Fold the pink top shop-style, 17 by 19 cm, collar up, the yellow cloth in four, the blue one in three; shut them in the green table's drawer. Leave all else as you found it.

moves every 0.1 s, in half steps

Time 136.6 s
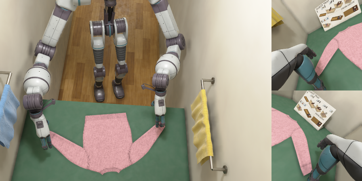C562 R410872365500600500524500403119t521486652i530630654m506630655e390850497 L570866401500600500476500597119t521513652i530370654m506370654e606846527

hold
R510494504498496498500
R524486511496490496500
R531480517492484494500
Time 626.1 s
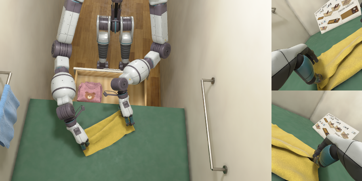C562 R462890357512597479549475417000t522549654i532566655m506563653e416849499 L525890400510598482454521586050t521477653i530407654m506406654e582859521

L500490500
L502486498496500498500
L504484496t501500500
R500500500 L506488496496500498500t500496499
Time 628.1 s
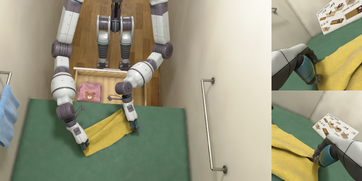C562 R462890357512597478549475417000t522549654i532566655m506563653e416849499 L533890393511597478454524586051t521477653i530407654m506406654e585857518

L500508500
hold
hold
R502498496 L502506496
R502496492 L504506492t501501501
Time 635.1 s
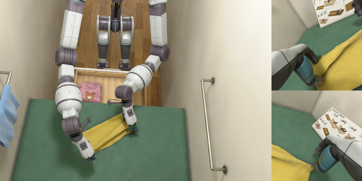C562 R470877339502600497551497414030t521533653i529583655m506583655e429828471 L529891392501600497449503586060t522483653i530402654m506401654e579855511

R502488492504500502500 L500508500
R502490494 L500508500
R502494496502500502500
Lt500500501
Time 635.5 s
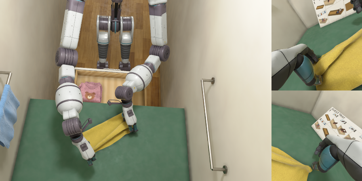C562 R471874337500600499551499414030t521533653i529583655m506583655e431825468 L529892392501600497449503586061t521483653i530402654m506401654e579855511

Lt500500501
hold
Lt500502500i500498500m500498500
L500506504t500506500i500495500m500495500
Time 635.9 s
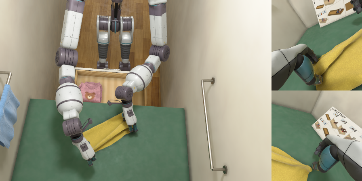C562 R471875337500600500551500414030t521533653i529583655m506583655e431825468 L529892392501600498449502586060t521482653i530401654m506401654e579855511

L498506506t500511500i500491500m500492500
L498506506t500518500i500490500m500490500
L496506508t500523499i500489500m500489500
L496506510t500525498i500490500m500489500
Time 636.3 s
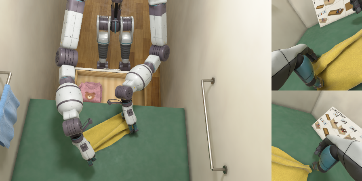C562 R471875337500600500551500414030t521533653i529583655m506583655e431825468 L529892393501600498449502586089t521497653i530388655m506388654e579855512

L494506508t501520497i500493500
L496506508t501513498
L496504508
L496502508t501501500
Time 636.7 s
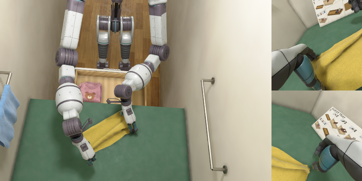C562 R471874337500600500551500414030t521533653i529583655m506583655e431825468 L528892395501600497449503586109t522512651i530383655m506383654e579856513

L496502506t500493502i500502500m500501500
L496504506t500486503i500505501m500503500
L496504508t500483503i500507501m500504500
hold
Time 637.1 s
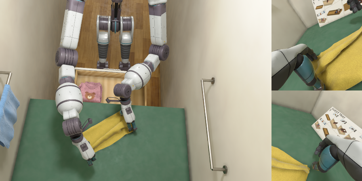C562 R471874337500600500551500414030t521533653i529583655m506583655e431825468 L527892396501600498449502586099t521505653i530388655m506385654e578856514

hold
Lt500493501m500501500
Lt500496500i500499499
Lt500497500i500498499
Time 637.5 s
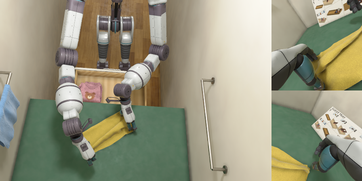C562 R471874337500600500551500414030t521533653i529583655m506583655e431825468 L527892396501600498449502586093t521502653i530390655m506387654e578856514

hold
hold
R498506504t500499500i500501500m500501500 Lt500497500
R496510510498502502500t500495500i500505500m500505500 Li500499500
R495514516t500492500i500508500m500508500
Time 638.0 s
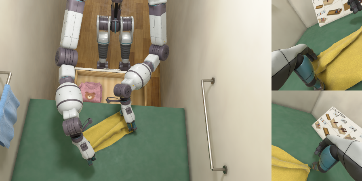C562 R470875339499600499551500414033t521531654i530585655m506585655e430827469 L527892396501600498449502586095t521503653i530388655m506387654e578856514

R495512518498502502500t500490500i500510500m500510500
R493516518498504502500t500489500i500511500m500511500
R491518520498504502500t500489500i500511500m500511500
R491520522498504502500t500490500i500509500m500509500
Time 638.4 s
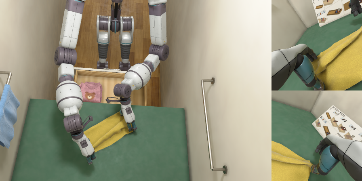C562 R469878342498600498549499413055t521520654i530596655m506596655e427832474 L527892396501600498449502586095t521503653i530388655m506387654e578856514

R493518522
R493518522500502502500
R491518520498504504500
R493518520
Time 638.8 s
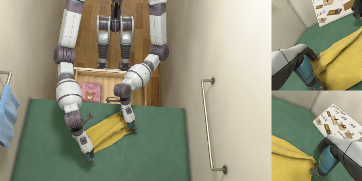C562 R467882347496600496546498411070t521513654i530603655m506603655e425836480 L527892396501600498449502586095t521503653i530388655m506387654e578856514

R493516518500504502500
R495512514
R498514512498502502500
R498516508
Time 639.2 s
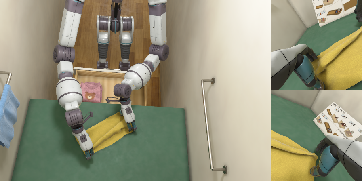C562 R466885351494600495544498410070t521513654i530603655m506603655e423839483 L527892396501600498449502586095t521503653i530388655m506387654e578856514

R498520504
R500518500
R500518500
R500516500
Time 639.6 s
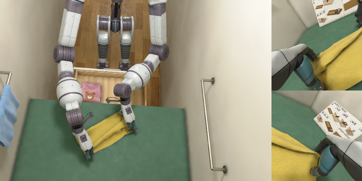C562 R465888351494600495544498410070t521513654i530603655m506603655e423840485 L527892396501600498449502586095t521503653i530388655m506387654e578856514

R498512502
R500508502
R498510502
R500510502
